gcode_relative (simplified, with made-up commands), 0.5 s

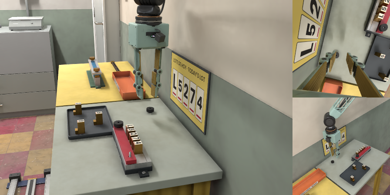R 659 -600 96, -1 2 -100, -13 99 2, 42. Camera -301 -327 443, 90 -25 -35, -27 -96 0

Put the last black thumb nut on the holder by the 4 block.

G91 G1 X14.1 Y-12.7 Z-35.0 A0.3 B0.0 C0.5 S42.2
